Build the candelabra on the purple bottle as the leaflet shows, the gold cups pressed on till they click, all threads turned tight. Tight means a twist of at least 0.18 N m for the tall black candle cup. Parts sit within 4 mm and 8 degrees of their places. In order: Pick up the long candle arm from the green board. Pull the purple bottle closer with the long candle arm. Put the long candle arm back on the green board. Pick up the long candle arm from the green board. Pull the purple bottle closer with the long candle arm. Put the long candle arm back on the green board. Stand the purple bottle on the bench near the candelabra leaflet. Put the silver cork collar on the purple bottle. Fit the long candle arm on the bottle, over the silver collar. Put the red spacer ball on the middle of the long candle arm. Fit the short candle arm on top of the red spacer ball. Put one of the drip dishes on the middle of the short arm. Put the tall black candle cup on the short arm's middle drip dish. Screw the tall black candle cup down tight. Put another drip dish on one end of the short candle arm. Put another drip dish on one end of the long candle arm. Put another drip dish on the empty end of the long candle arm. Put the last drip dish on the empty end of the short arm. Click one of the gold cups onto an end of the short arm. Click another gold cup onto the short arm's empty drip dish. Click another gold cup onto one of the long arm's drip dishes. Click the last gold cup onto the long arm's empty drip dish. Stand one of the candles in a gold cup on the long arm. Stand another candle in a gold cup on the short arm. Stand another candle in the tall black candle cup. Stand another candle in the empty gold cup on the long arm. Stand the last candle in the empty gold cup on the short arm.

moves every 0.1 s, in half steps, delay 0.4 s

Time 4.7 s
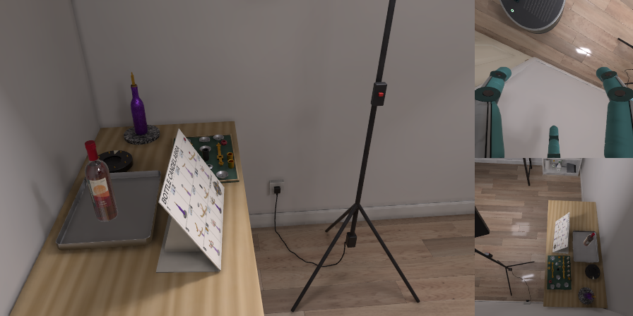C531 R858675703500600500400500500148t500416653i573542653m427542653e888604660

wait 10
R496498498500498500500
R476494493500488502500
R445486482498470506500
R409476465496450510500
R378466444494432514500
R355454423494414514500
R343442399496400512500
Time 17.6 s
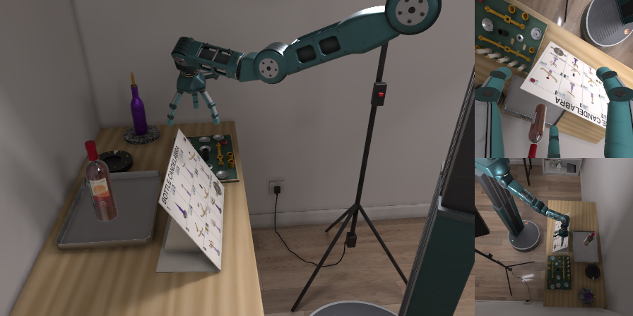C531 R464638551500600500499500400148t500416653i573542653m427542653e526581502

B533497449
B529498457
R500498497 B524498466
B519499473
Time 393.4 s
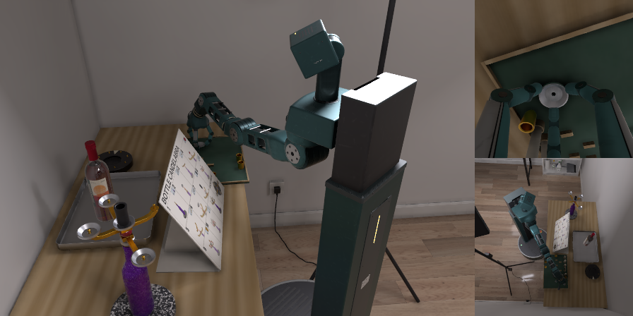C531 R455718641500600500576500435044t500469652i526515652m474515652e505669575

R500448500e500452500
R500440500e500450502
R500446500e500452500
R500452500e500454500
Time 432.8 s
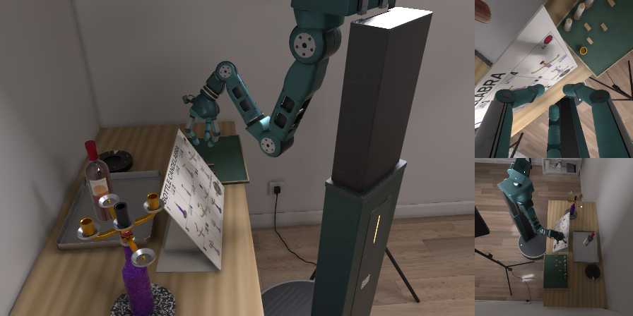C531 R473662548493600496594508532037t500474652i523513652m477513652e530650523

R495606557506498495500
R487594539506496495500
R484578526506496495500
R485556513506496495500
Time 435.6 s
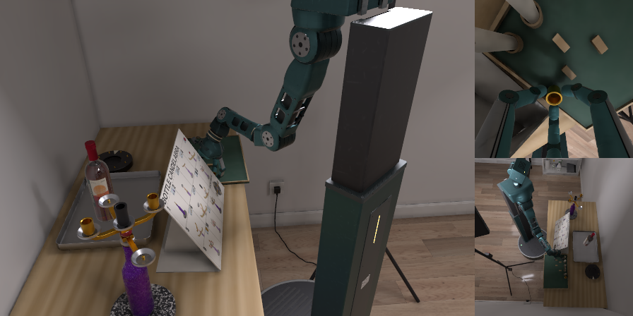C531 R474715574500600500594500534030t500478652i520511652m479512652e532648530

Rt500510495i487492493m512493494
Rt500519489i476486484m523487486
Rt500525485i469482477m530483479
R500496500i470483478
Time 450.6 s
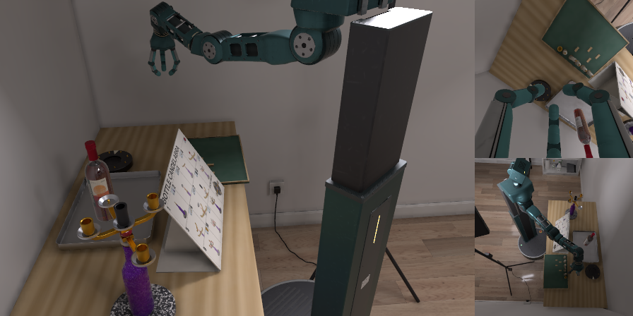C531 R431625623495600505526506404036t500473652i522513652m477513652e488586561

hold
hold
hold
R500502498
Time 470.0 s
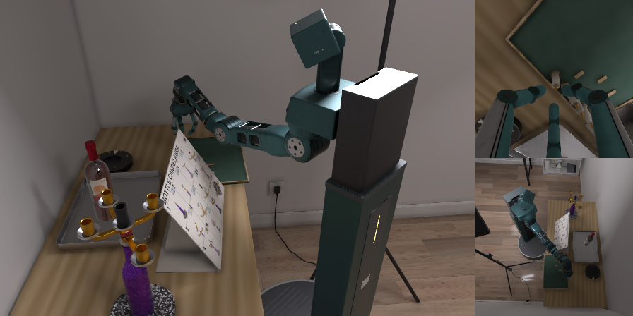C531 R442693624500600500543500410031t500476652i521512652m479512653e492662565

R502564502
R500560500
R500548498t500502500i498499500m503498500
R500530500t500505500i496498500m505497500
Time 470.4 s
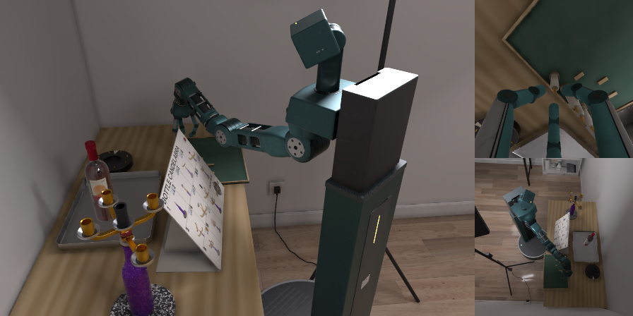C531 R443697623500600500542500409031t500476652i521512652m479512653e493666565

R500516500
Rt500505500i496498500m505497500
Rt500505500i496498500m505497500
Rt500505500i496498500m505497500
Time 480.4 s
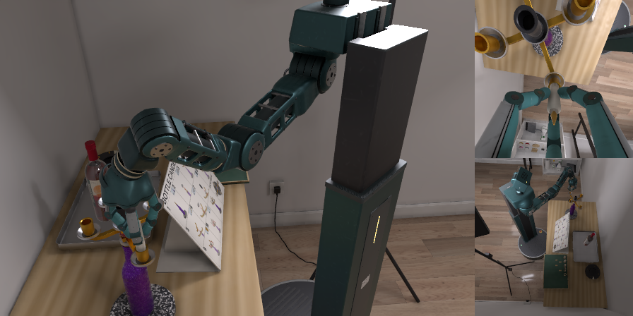C531 R451632397500600500597500474014t500485652i514508652m488507652e502607439

Ri488490493m513491492
Ri488490493m513491492
Rt500509496i491492495m510493494
R500502502500502500500t500503499i497497499m504498499
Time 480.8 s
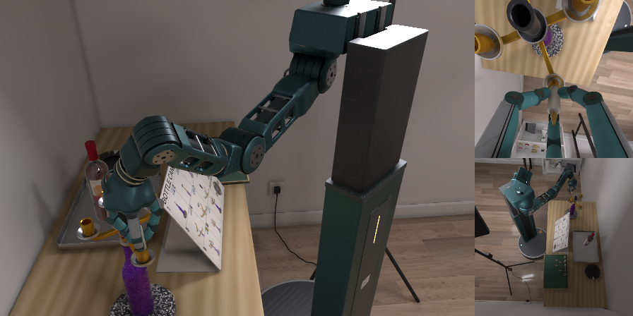C531 R451634397500600500597500474014t500485652i514508651m488507652e502609439

Rt500499500i501500500m499500500
R498502500500502500500t500499500m499501500
R498504500500502500500t500498499i501501499m499501499
R500502500500504500500t500498500i502501500m498501500
R500498500t500494500i505503500m494504500
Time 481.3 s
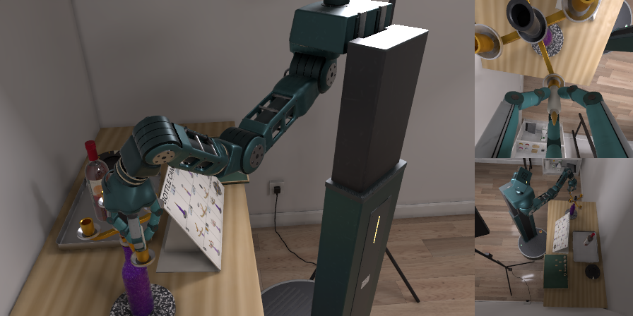C531 R452634397500600500596500474014t500485652i514508652m488507652e502609439

R500480500500502500500
R500458502
R498434504i501501501
R493420511t500499501
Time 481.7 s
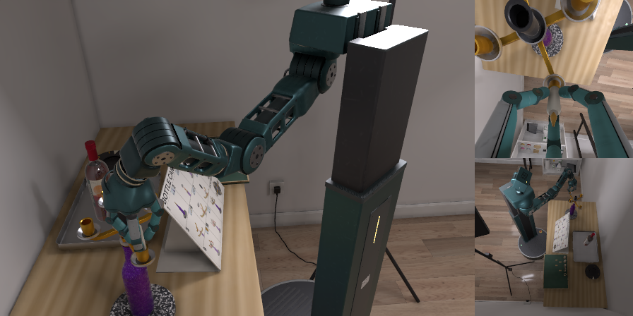C531 R451635397500600500596500472019t500482652i516509652m486508652e502609439

R475424532
R457440560500500502500
R441468586500500504500
R433490602
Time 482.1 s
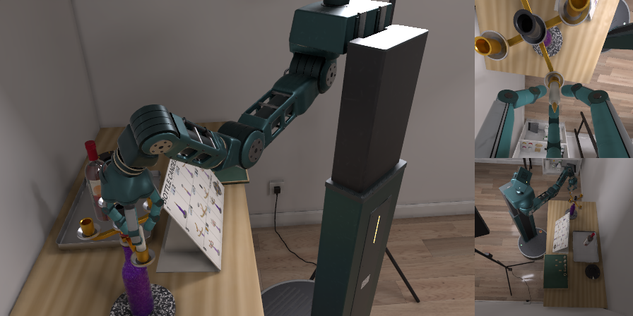C531 R451627398500600500596500471030t500477652i520512652m480512652e501604438

R434510612502500502500
R438518616502502502500
R446528615502504502500
R454532617502506502500
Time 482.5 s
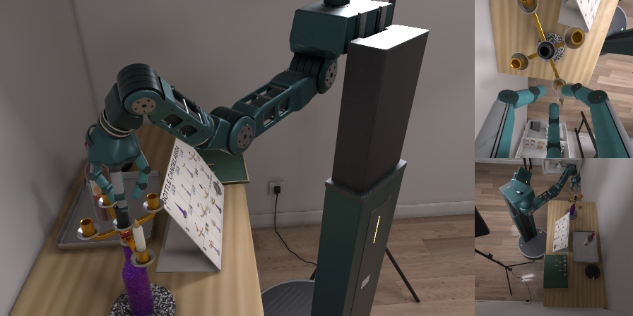C531 R443615408498600500596502471031t500476653i520512653m480512652e495599442

R461536620502508502500
R465538622502508502500
R471540621502508500500
R475542621500510500500
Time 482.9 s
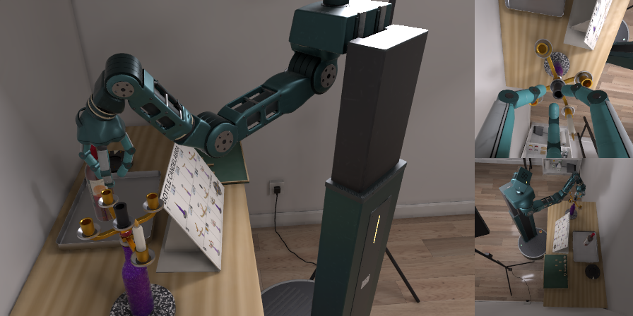C531 R430618432497600501595503470031t500476653i520512653m480512652e486608455

R481544620500512498500
R485544622500512498500
R487544622500512498500
R489544623500514500500
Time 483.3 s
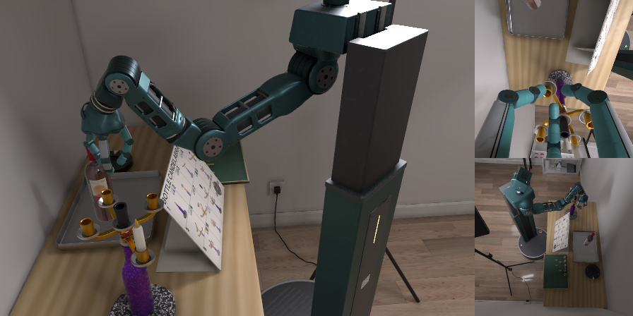C531 R423626457496600502593504465031t500476653i520512653m480512652e480619469

R493542625500514498500
R495540625500514498500
R499540625500516498500
R501540624500518498500
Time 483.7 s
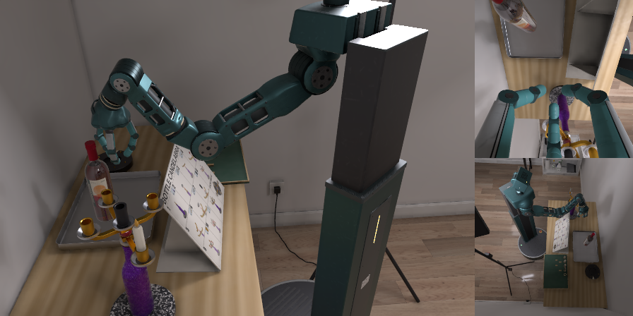C531 R419635482498600502590503457031t500476653i520512653m480512652e478628485

R503540624500518498500
R507540624500518498500
R511542622500520498500
R513544621502522500500
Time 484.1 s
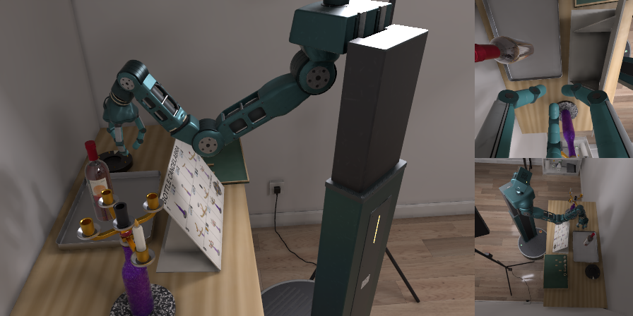C531 R418644508499600501585501447031t500476653i520512653m480512652e479634501

R519546621502524500500
R525550618502526500500
R528552616504526502500
R534556613506528501500
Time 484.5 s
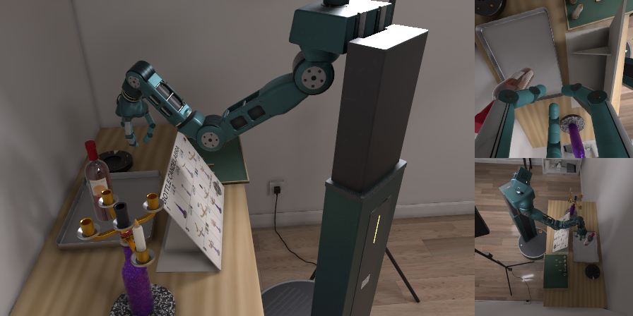C531 R420652534501600500577499436031t500476653i520512653m480512652e482638516

R538558609506532503500
R544562605506532503500
R547564602509534505500
R551566598509534505500
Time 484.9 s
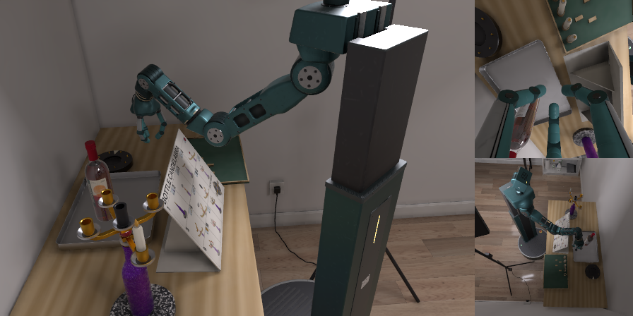C531 R424663558502600501565500424031t500476653i520512653m480512652e487641527

R550564592511534507500
R550560582509532507500
R542550567509528507500
R535540553507522505500
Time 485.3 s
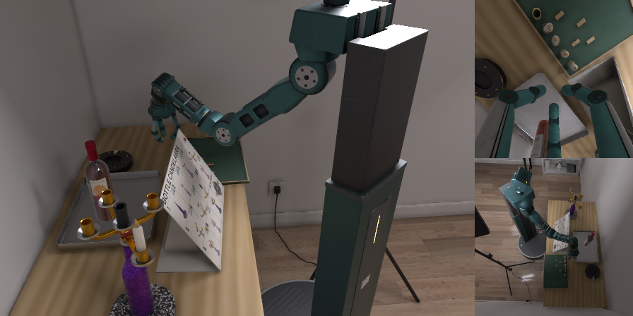C531 R433676581500600505545505411031t500476653i520512653m480512652e495646535

R525528536506516503500
R516518523504510502500
R509510511
hold
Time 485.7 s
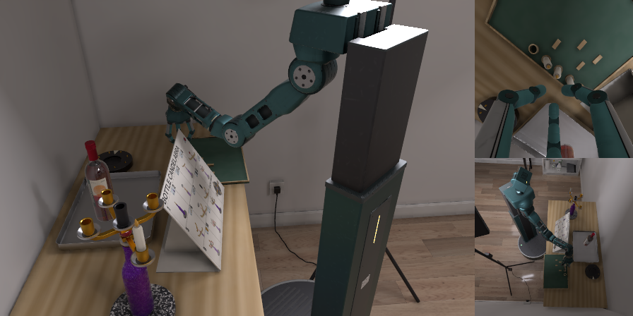C531 R443688598497599511523511403031t500476653i520512653m480512652e502650539

hold
hold
R496514504
R495530510500500502500
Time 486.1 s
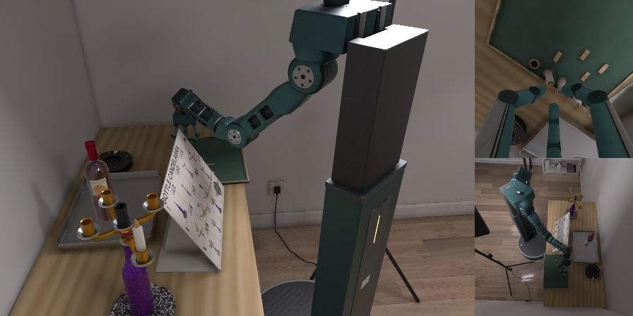C531 R447692604496599514515514402031t500476653i520512653m480512652e504651541

R495544514
R495548514
R495550514
R495550512
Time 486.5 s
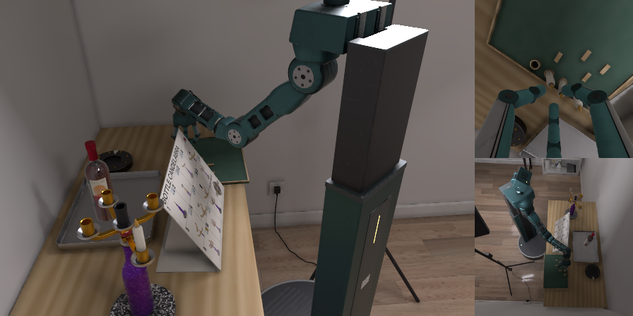C531 R446694604496599514515514402031t500476653i520512653m480512652e504651541

R497546512
R497538510t500504500i497498500m502499500
R497522510498494498500t500503499i497498499m503499499
R497508508494488497500t500507498i492495497m508495497
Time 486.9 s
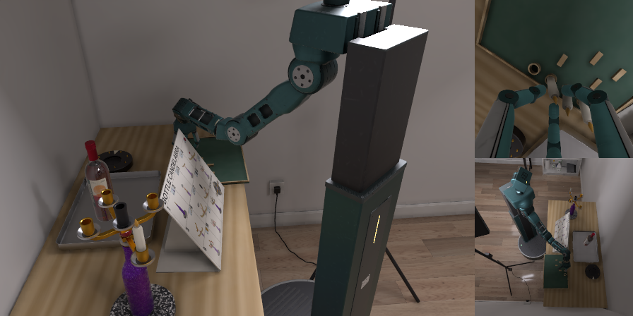C531 R445704607496599514515514402031t500476653i520512653m480512652e503650542

R497498510490484497500t500501500i499500500m501500500
R499498508488482497500t500504498i496497498m504498498
R497498510488482497500t500508497i491495496m508495496
R499500508490486497500t500511495i487492493m513493493
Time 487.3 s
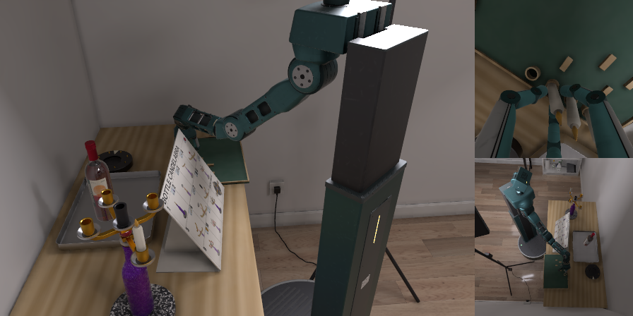C531 R445711610497599512518513403025t500479652i518510652m482511652e502647545

R498498504494492499500t500498501i501501501m498501501
Rt500502499i496498498m503498499
R500500500t500506497i491495495m509495496
Rt500508496i489494494m511494494
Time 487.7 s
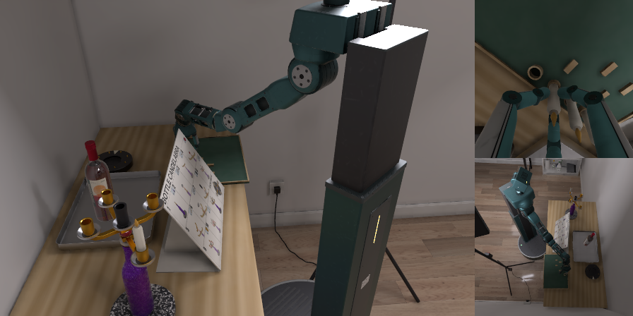C531 R444711611498600504530504405015t500484651i513508650m486508650e500642549

Rt500508496
hold
hold
R500484500
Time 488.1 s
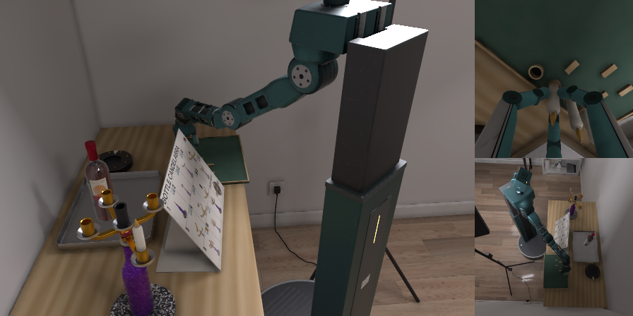C531 R444711611498600502532502405015t500484651i513508650m486508650e499640551

R500466500
R500454500
R500452498
R500448498
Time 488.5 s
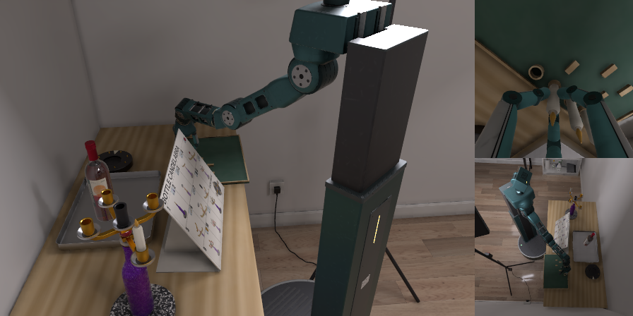C531 R444711611498600502532502405014t500484650i513507650m487508650e499640551

R500444498500498500500
R497430488500496500500
R494416472498494498500
R485406447498490498500
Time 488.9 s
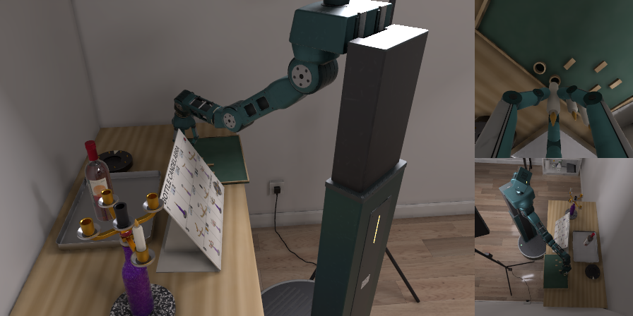C531 R444701611498600502532503405014t500484650i513507650m487508650e501642550

R477404424498484496500
R473412406498480496500
R471418398498480498500
R470428392498478498500
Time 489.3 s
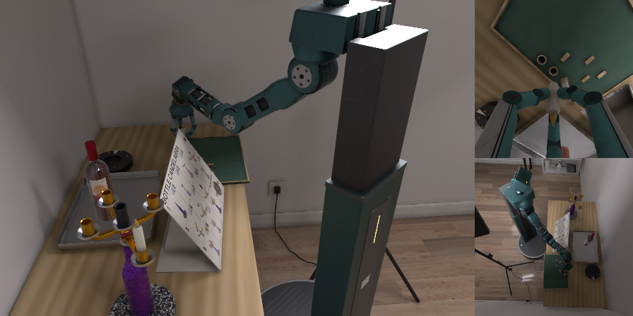C531 R443686608498600502535502406014t500484650i513507650m487508650e500642549

R468432388498476498500
R468440384498476498500
R467444382500476498500
R469448378500474498500
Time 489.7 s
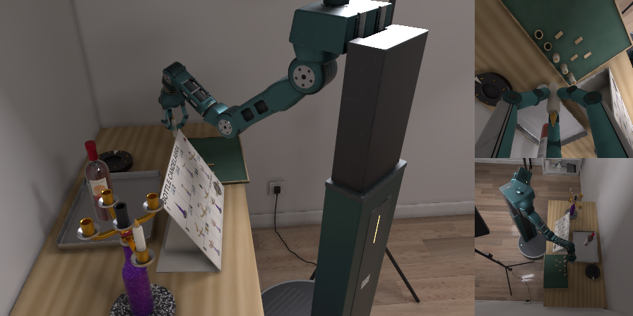C531 R438668588499600501547502412014t500484650i513507650m487508650e496643543

R471452378500474500500
R471458376500474500500
R473462376500474500500
R475462376500474500500
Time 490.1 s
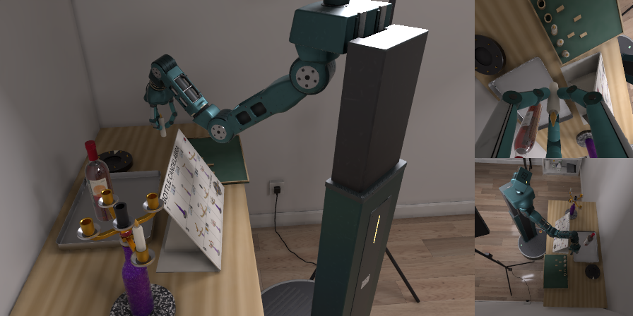C531 R431656565500600501562501421014t500484650i513507650m487508650e490642533

R479464375500474502500
R481466373500474500500
R485468373500474500500
R487468373500474500500
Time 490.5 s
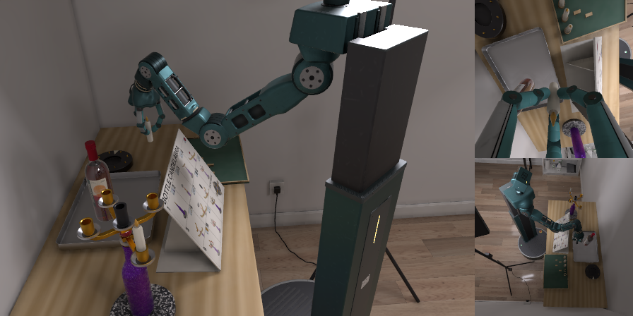C531 R426647539499600502576502435014t500484650i513507650m487508650e484639520

R491470372498474500500
R493470372498474500500
R495470372500474500500
R497470372500474500500
